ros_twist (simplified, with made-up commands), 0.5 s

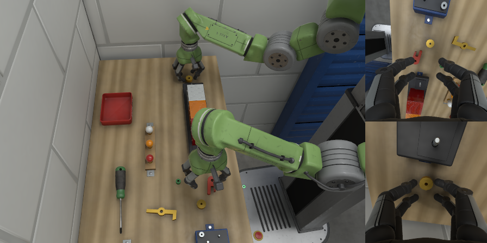R 418 -403 15, 0 0 -100, 99 13 0, 34, tips 18 -25 146, 18 25 147, -18 25 147, -18 -25 147. L 457 80 118, 0 1 -100, 100 7 0, 48, tips 18 33 147, 18 -32 147, -18 -31 146, -18 31 147. Base. Camera 582 393 881, -10 -55 -83, -99 16 2

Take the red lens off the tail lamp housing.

right_twist: {linear: {x: 0.000, y: 0.000, z: 0.000}, angular: {x: 0.00, y: 0.00, z: 0.00}}
right_gripper: {position: 0.034}
right_thumb: {thumb_x: 0.000, thumb_y: 0.000, thumb_z: 0.000}
right_index: {index_x: 0.000, index_y: 0.000, index_z: 0.000}
right_middle: {middle_x: 0.000, middle_y: 0.000, middle_z: 0.000}
right_ring: {ring_x: 0.000, ring_y: 0.000, ring_z: 0.000}
left_twist: {linear: {x: -0.031, y: -0.231, z: 0.002}, angular: {x: 0.00, y: 0.00, z: -0.16}}
left_gripper: {position: 0.076}
left_thumb: {thumb_x: 0.000, thumb_y: 0.014, thumb_z: 0.000}
left_index: {index_x: 0.000, index_y: -0.014, index_z: 0.000}
left_middle: {middle_x: 0.000, middle_y: -0.014, middle_z: 0.000}
left_ring: {ring_x: 0.000, ring_y: 0.015, ring_z: 0.000}
cmd_vel: {linear: {x: 0.000, y: 0.000}, angular: {z: 0.000}}
